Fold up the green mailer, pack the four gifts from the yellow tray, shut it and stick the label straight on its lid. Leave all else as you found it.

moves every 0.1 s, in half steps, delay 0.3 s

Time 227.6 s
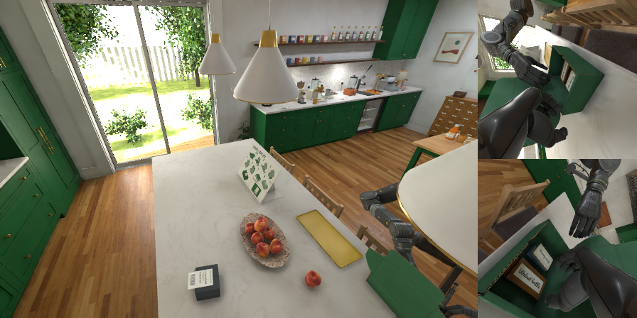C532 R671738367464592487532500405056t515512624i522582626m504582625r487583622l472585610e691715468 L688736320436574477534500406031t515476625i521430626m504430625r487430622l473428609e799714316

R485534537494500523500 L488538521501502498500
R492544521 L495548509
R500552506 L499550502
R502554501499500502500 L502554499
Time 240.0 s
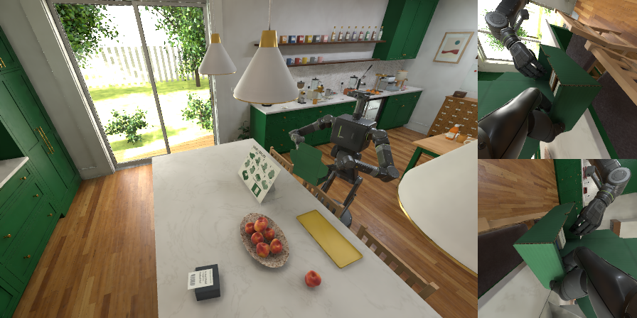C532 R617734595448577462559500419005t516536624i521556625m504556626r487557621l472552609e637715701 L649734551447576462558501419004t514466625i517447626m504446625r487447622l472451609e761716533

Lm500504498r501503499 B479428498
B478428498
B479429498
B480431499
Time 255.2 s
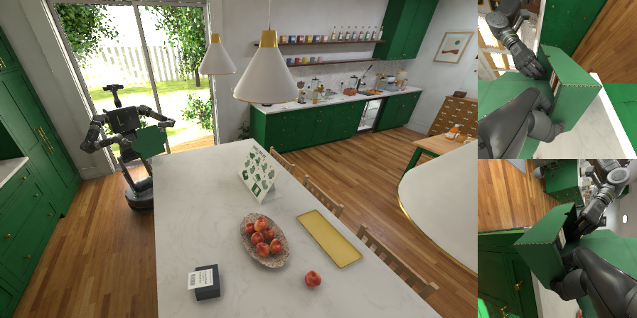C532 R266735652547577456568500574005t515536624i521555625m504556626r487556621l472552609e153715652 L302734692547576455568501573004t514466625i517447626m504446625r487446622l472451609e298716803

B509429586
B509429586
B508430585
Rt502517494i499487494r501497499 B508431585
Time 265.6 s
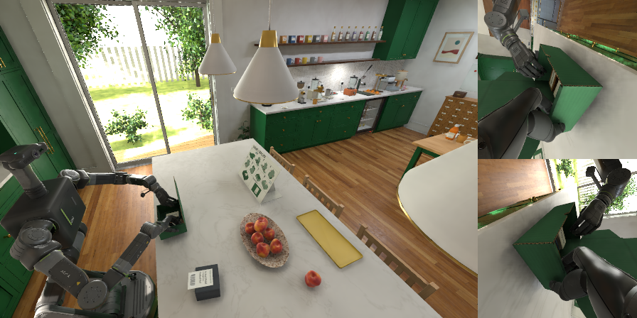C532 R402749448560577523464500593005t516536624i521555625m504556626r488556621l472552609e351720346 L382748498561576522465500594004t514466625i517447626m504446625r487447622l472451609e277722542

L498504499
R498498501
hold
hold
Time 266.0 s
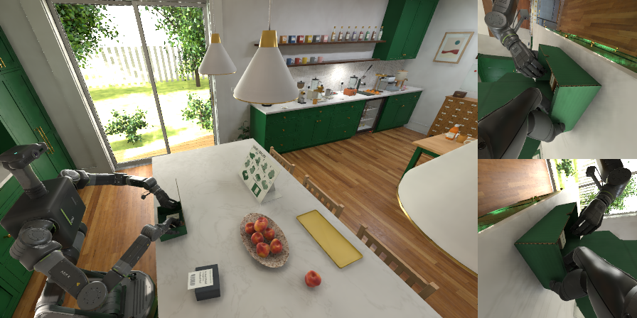C532 R402752448560577523464500593005t515536624i521555625m504556626r488556621l472552609e350721346 L382752498561576523465501594004t514466625i517447626m504446625r487446622l472451609e276724541

Rt501509497i500494498m500497499 Lt502488496i503510497m500502499r500502499
Rt500501500i500500501m500500501r500501500 Lt501500500i500499500m500501500r500500501
Rt500499500i500501500m500501500l500501500 Lt500501500m500499500r500499500l500499500
R498500499t500499500i500502500m500502500r500502500l500502500 Lt500501500i498498500m500498500r500498500l500498500
Rt500499499i500502499m500503499r500503500l500503500 Lt500501500i499495501m500497500r500497499l500497500
Rt500498500i500503500m500503500r500504500l500504500 Lt500501499i499495500m500496500r500496500l500496500
R498498499t500492500i500509500m500509500r500508500l500510500 Lt501506499i500486499m500491500r501492499l500490500
Rt500491500i500509500m500509500r500509500l500513500 Lt501510499i501480498m500491499r501488499l500483500
Rt500494500i500507500 Lt501514500i503479497m500488500r501485500l500479500
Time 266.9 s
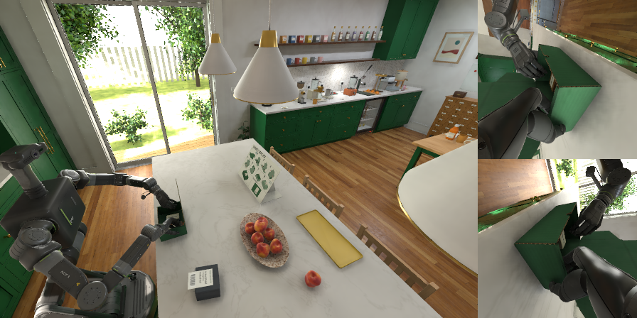C532 R401752448560577523464500593010t515533624i521557625m504558626r488558621l472554609e350721346 L382752498561576522465501594009t513469625i517447626m504444625r487445622l472449609e276724541

Rt500498500l500508500 Lt501516500i503481499m500484501r500483500l499482501
Lt501516500i503485501m500482501r500487501l500482501
Ri500501500 Lt500510500i502491501m500485500r500487500l501488500
Lt500504500m500492500
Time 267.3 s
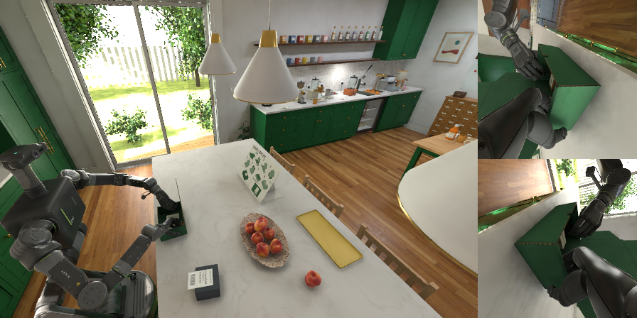C532 R401752448560577523464500593027t515525624i521566625m504567626r488567621l472567609e350721346 L382752498561576523465500594032t514478624i518429625m504434624r488432621l472432609e276724541

Ll501496499
hold
hold
hold
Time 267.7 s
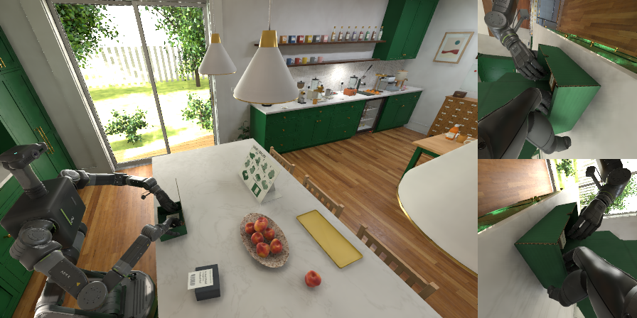C532 R401752448560577523464500593028t515525624i521568625m504568626r488568621l472571609e350721346 L382752498561576523465500594063t515493624i521415625m504415625r488416622l473415610e276724541

hold
R498478499 L492482498499498504500
R496446499 L481450495495492509500
R491422504503508503500 L472426494490486514500
R481424509506520508500 L469424498486480519500
R472442517509530513500 L472438505481478522500
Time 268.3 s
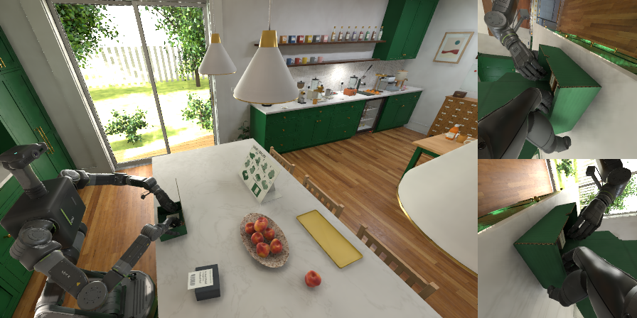C532 R401750448560577523464500593028t515525624i521568625m504568626r488568621l472571609e350721346 L381750498559577523464500593063t515492624i521414625m504415626r488414622l473411609e276723541

R469466521510536515500 L476458512478476521500
R469484522512538516500 L479474517474474520500
R467494522512538516500 L483484518472474519500
R467496522512538516500 L483488518472474519500
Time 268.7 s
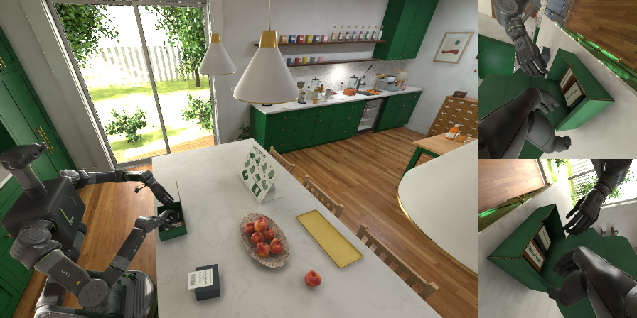C532 R398738449558579518477495597028t515525624i521568625m504568626r488568621l472571609e352719347 L376738498547586521452504588063t515492624i521414625m504415626r488414622l473411609e278719544

R467496522512538518500 L484490520474474518500
R467496522512538518500 L482488520474472518500
R467496522512538516500 L484488520474472518500
R467496522510538515500 L484490520472472519500
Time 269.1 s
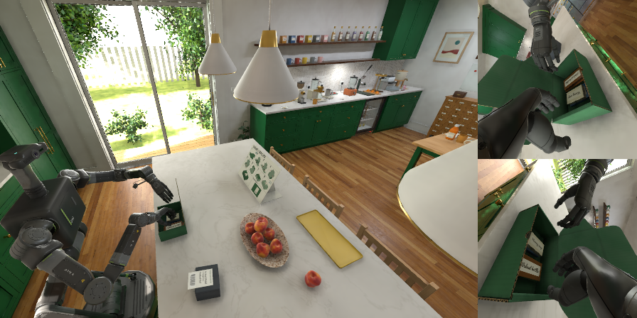C532 R392737454553584511503485599028t515525624i521568625m504568626r488568621l472571609e350724353 L372735501532594511437512576063t515492624i521414625m504415626r488414622l473411609e277718545

R469498521510538515500 L484490520472474517500
R469496521512538516500 L484490520474474518500
R467498520512538516500 L484490520474474518500
R467496520512538518500 L486490521472474517500
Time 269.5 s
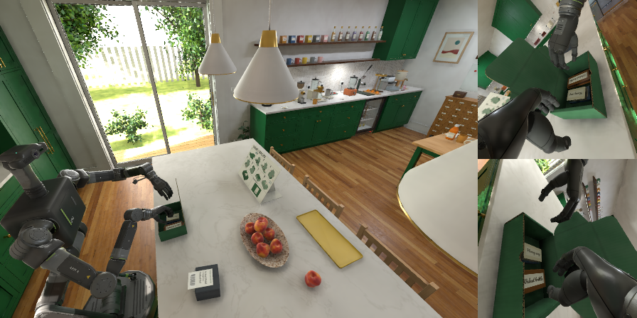C532 R386737458545589505530480593028t515525624i521568625m504568626r488569621l472571609e348731362 L368734504519598499422516561063t515492624i521414625m504415626r488414622l473411609e274717546

R468498518510538517500 L488490521471474515500
R470498519510540515500 L491490525472474513500
R470498519510538515500e482514557 L494492523470474510500
R467496520512538516500e497498547 L497492524468474510500
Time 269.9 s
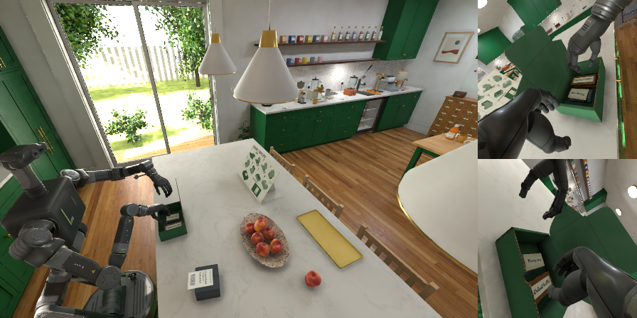C532 R380737462535594502555478581028t515525624i521568625m504568626r488569621l472571609e345736372 L365732508510598483411516543063t515492624i521414625m504415626r488414622l473411609e271717548

R468496518512538518500e513482537 L499492525469474508500
R470498517512538516500e512482539 L503494526469474506500
R470504517512538518500e495496546 L507494527468472503500
R470518517510534515500 L509496527468474502500
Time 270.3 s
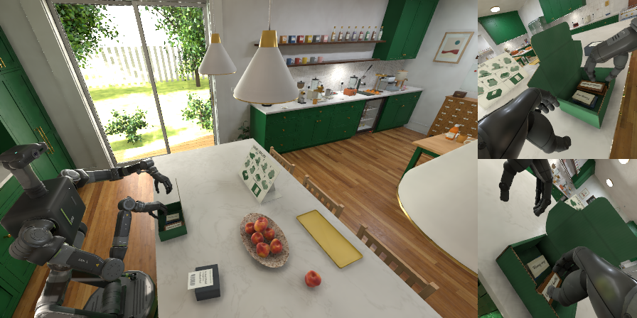C532 R373737466525597502576479562028t515525624i521568625m504568626r488569621l472571609e342738383 L364731513507593465404516524063t515492624i521414625m504415626r488414622l473411609e267718548

R475538514509528513500 L510494530469474500500
R484556506504518507500 L513494528468474497500
R492566500503510503500 L517494528468472497500
R497556497 L520496526468474495500
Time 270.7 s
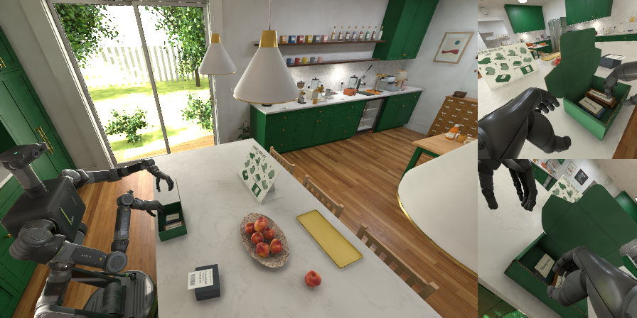C532 R368739470515599504590485541028t515525624i521568625m504568626r488568621l472571609e341737390 L366730518513584448401517503063t515492624i521414625m504415626r488414622l473411609e263720548

R499532498500500500500 L522496527468474495500
L524498527468474495500
L527498528468472497500
L536500527468474497500
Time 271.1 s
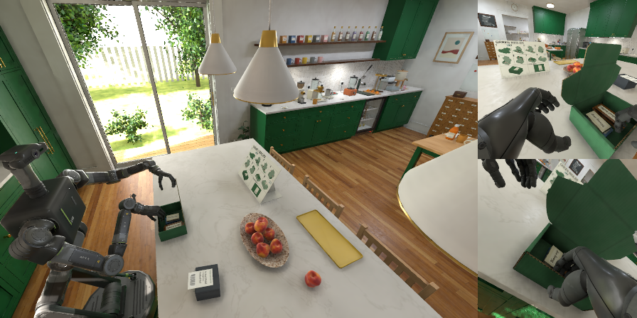C532 R366750470513599505593486534028t515525624i521568625m504568626r488568621l472571609e335742389 L370729523525571434403517482063t515492624i521414625m504415626r488414622l473411609e261723547

L549502526468474495500
L569504519474478495500
L594508514482484497500
L601510495492492500500
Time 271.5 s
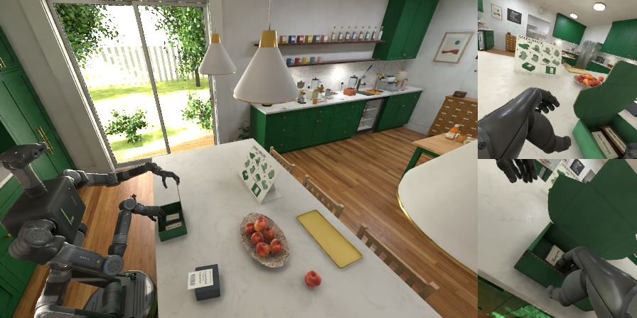C532 R366751471513599504593486535028t515525624i521568625m504568626r488568621l472571609e335743389 L377728529539555426408513462063t515492624i521414625m504415626r488414622l473411609e261727544

L594510476
L571508453
L547504436
L525502441
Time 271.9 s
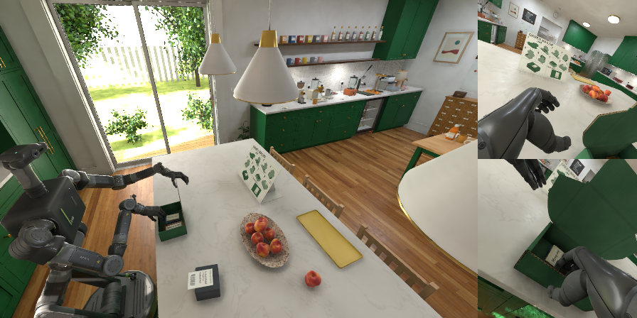C532 R366751471513599504593486535028t515525624i521568625m504568626r488569621l472571609e335743389 L394730531546545424412509453063t515492624i521414625m504415626r488414622l473411609e274729538

L510498463
hold
hold
hold
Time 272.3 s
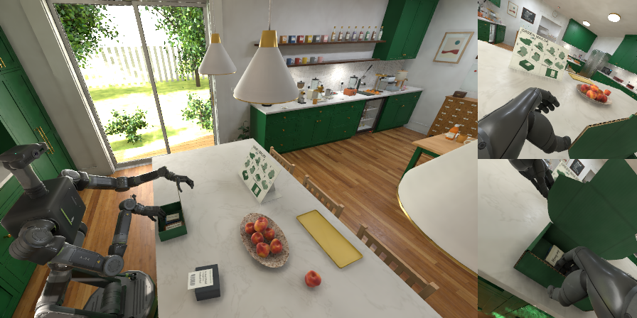C532 R366751470513599505593486535028t515525624i521568625m504568626r488569621l472571609e335743389 L403732521546546424412510453063t515492624i521414625m504415626r488414622l473411609e284729532

hold
R502498494 L500496494
hold
hold
L501498496
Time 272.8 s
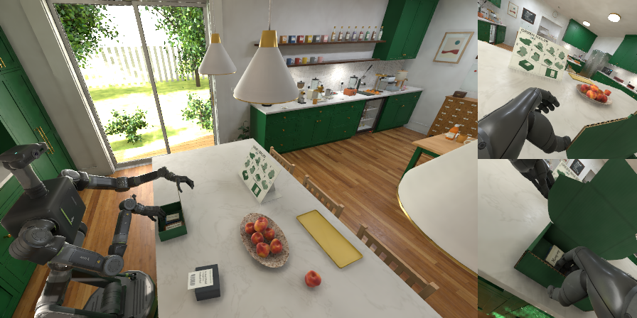C532 R366751471513599504593486535028t515525624i521568625m504568626r488569621l472571609e335743389 L403732520546546424413510452063t515492624i521414625m504415626r488414622l473411609e284729532

hold
hold
Rt500503500i500498500m500496500r500498500l501497500
Rt500505500i500496500m500494500r500496500l501495500
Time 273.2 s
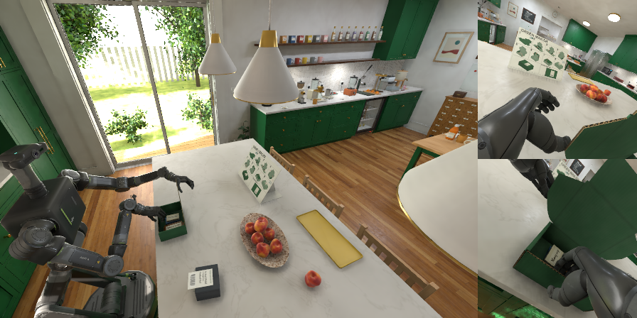C532 R366751470513599504593486535028t515525624i521568625m504568626r488569621l472571609e335743389 L404731520546546424413510453063t515492624i521414625m504415626r488414622l473411609e284729532

Rt500505500i500496500
Rt500505500i500496500m500494499r500496500l500496500
Rt500504500i500496500m500494499r500496500l500496500
Rt500504500i500496500m500495500r500496500l500496500
Rt500504500i500496500m500495500r500496500l500496500
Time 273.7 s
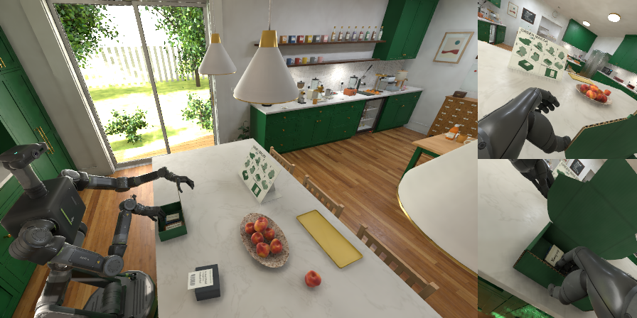C532 R366751470513599504593486535021t515529624i521565625m504563626r488566621l473567609e335743389 L404732520546546424413510453063t515492624i521414625m504415626r488414622l473411609e284729532

Rt500504500i500495500m500495500r500496500l500496500
Rt499504500i500495500m500495500r500496500l500496500
Rt499505500i500495500m500496500r500496500l500496500
Rt500505500i500495500m500499500r500496500l500496500
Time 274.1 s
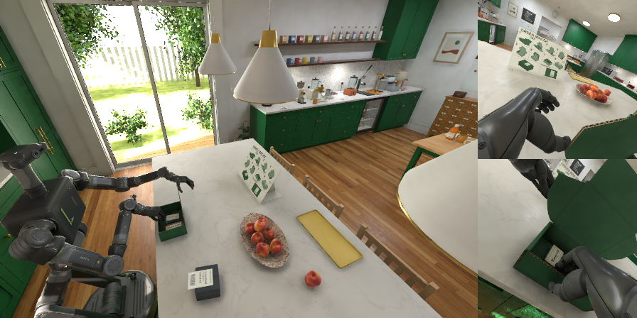C532 R366751470513599504593486535009t516534624i521560625m504556625r488561621l473562609e335743389 L404732520546546424413510453063t515492624i521414625m504415626r488414622l473411609e284729532

Rt500500499i500495500r500496500l500496500
Rt500505498i500499499m500497499r500492500l500493500
Rt501512496i500496498m500495498
R499498496t502520493i499493496m500494497r500498499l501499500
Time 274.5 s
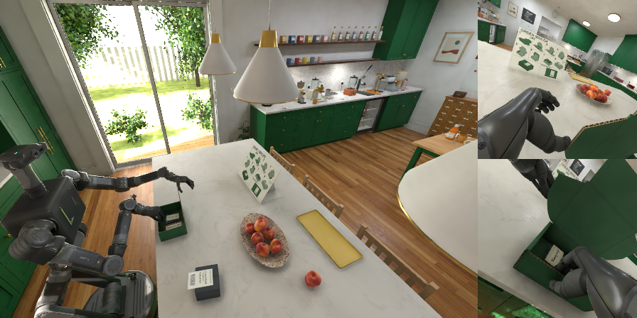C532 R366751470513599504593486535001t515537625i521554626m504553626r488556621l472557609e335743389 L404732520546546424413510453063t515492624i521414625m504415626r488414622l473411609e284729532

Rt502521492r501497498l502498499
Rm501495497r501496498 L497496497
Rm501494497r501497499l501498499
hold
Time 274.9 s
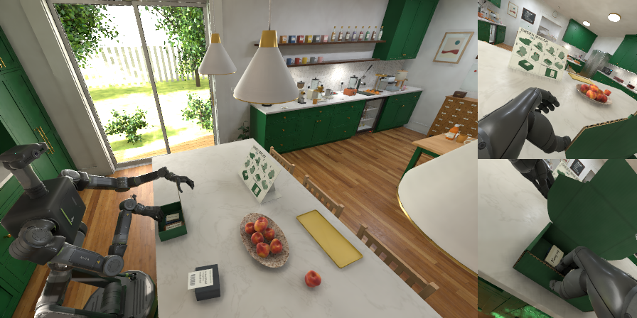C532 R366751470513599504593486536000t515538625i521552625m504551625r487552622l472553610e335743389 L404732520546546424413510453063t515492624i521414625m504415626r488414622l473411609e284729532

Rr501496498
R499498498l500499500
R499504498 L495498495
R499512498 L491498493
R499520498 L487498494
R499526498t502519493i500494498r500497499l501498499 L485498494
R499526498 L479498492
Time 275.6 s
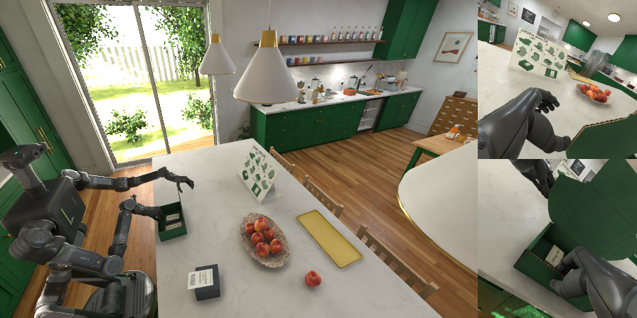C532 R366751470513599504592486536000t515539624i520552624m504552625r488552622l472553610e335743388 L403731520546546424413510453062t515492624i521414625m504415626r488414622l473411609e284729532

L474500489
Ri500493497 L469498483
L468500474
L467498464500502500500t501502500e464510509
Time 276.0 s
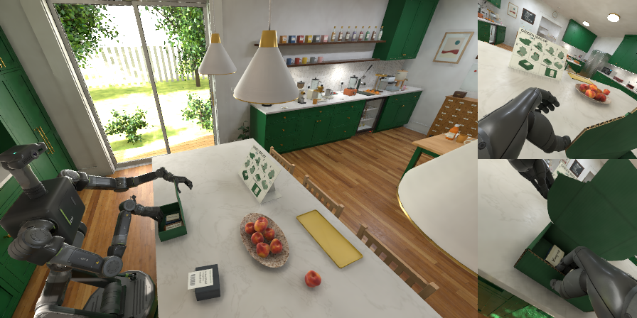C532 R366752470514599505592485536000t515539624i521552625m504552625r487552622l472554609e335743388 L400731519546546424413510453062t515491624i521414625m504415626r488414622l473411609e281730532

L470500452500504500500
L481500443t502504500
L492500440498504499500
L500500454t503506500
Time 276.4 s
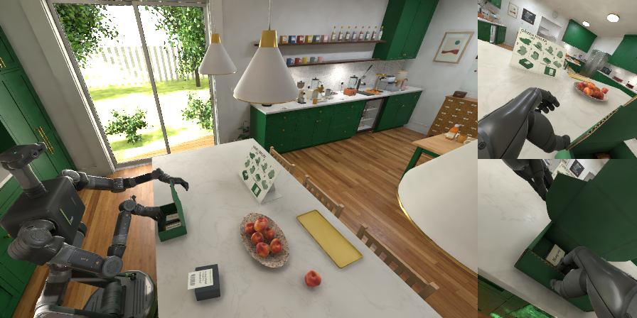C532 R366752470514599505592485536000t514539624i521552624m504552625r487552622l472553609e335743388 L394731515546546424413510453060t514489624i521414625m504415626r488414622l473411609e275733534

Lt503507500
hold
R499522498
Lt502503500
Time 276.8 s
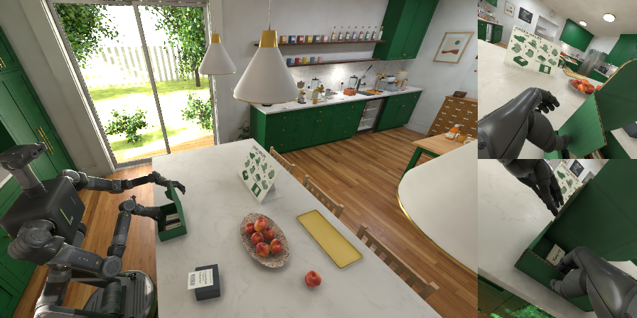C532 R366752470514599505592485535000t514539624i521552624m504552625r487552622l472553609e335743388 L391731506545546423412510454059t514489624i521414625m504415626r488414622l473411609e273735533

L503498488500502500500t501496500i500505500m500505500r500505500l500505500
L505494474502504501500t500495500
L506492464502506501500t500495500i500505500m500505500r500505500
L508490463t501495500i500505500m500505500r500505500l500504500
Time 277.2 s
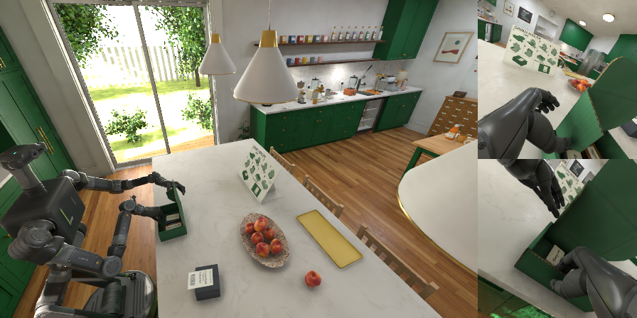C532 R366752470514599505592485536000t514539624i521552624m504552625r487552622l472554609e335743388 L391731505545545423411510455064t515494624i521414625m504415626r488414622l473412609e273735533

L511492470499502502500t502495500i500505500m500506500r500505500l500504500
L511492474i500505500m500506500r500505500l500504500
L512492479t501496500i500505500m500506500r500505500l500504500
L514490479500502500500t501496500i500505500m500506500r500505500l500504500
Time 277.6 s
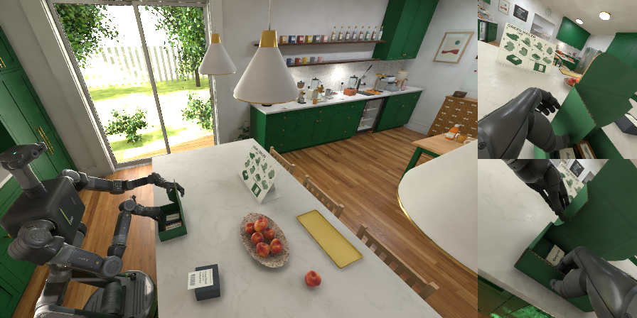C532 R366752470514599505592485536000t514539624i521552624m504552625r487552622l472554609e335743388 L392730499542546422410511458051t514487624i521421625m504422626r488421622l473418609e275735532

L516490482t501496500i500505500m500506500r500506500l500504500
L517490484t502501501i500505500m500506500r500506500l500504500
L514492485500500500500i500505500m500506500r500506500l500504500
L514490487t502502500i500505500m500506499r500506500l500504500
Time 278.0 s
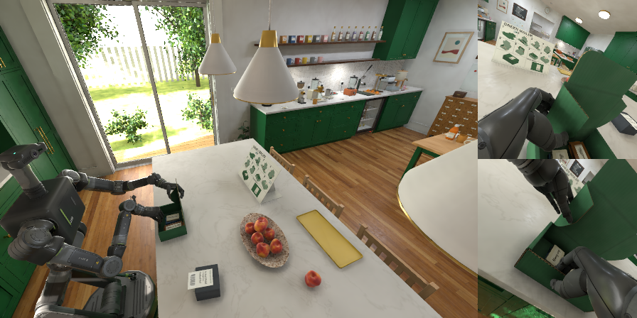C532 R366752470514599505592485536000t514539624i521552624m504552625r487552622l472554609e335743388 L394728495541546421409510459040t513483624i521428625m504429626r488427622l473423609e277735530

L513492491500502500500i500505500m500501500r500506500l500505500
L512496493i500505500r500506500l500505500
L510500493i500506500r500506500l500505500
L508502494t502490499i500503499m500503499l500507500
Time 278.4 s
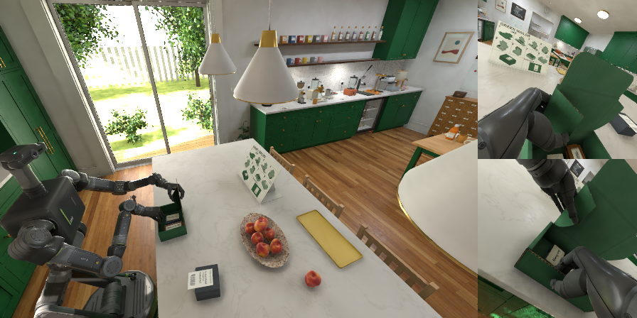C532 R366752470514599505592485536000t514539624i521552624m504552625r487552622l472554609e335743388 L396727493541546421409510459036t513485625i521433625m504435626r488435622l473428609e280734529

L508502494t502488499i500503499r500502500l500507500
L507500496t502487499i500503499m500505499r500502499l500506500
L507500496t501490499i500505499m500504499r500503499l500504500
Lt500491499i500507498m500504499r500504499l500503500
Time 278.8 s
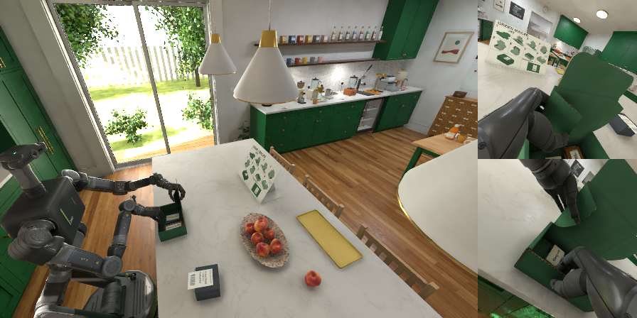C532 R366752470514599505592485536000t514539624i521552624m504552625r487552622l472554609e335743388 L397727492540546421409510460033t514485624i521438626m504435626r488440622l472434609e282734528

Lt500491499i500508498m500504500r500503499l500504500
Lt500491498i500508498m500504499r500503499
Lt500490498i500507499m500504500r500503499l500503500
Lt500490497i499508498m501504499r500501500l500503500
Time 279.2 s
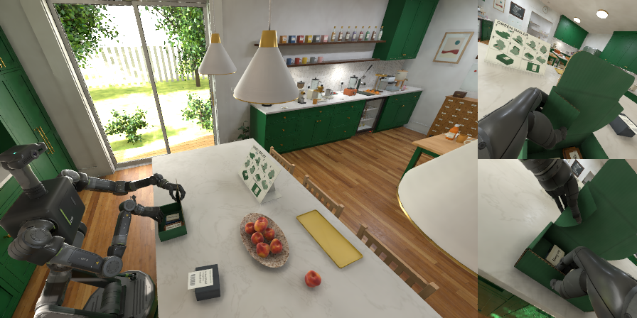C532 R366752470514599505592485536000t514539624i521552624m504552625r487552622l472554609e335743388 L398727491540546421409510460017t515474624i521442624m504441624r488443621l472441609e283734527

Lt501490498i499508498m501504500l500503500
Lt501490497i499509497m500504499l501504500
Lt501488497i500510497m500505499
Lt501486496i500511496m500506498r500501500l501503499
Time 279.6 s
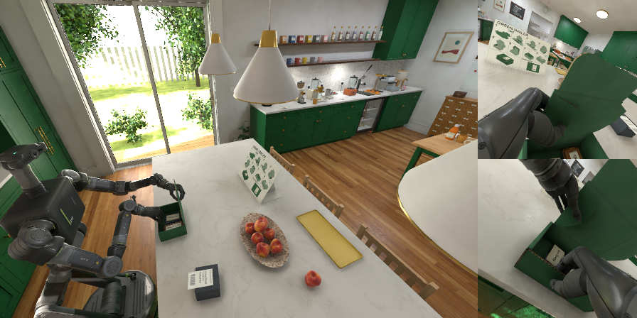C532 R366752470514599505592485536000t514539624i521552624m504552625r487552622l472554609e335743388 L398727491540546421409510460006t514468622i521447624m504446624r488446621l472445610e283734527

Lt501484495i499512496
Lt501481494i499513495m500507498
Lt502479494r500501500
R502500499500500500500 Lt502478492i499514494m501508497
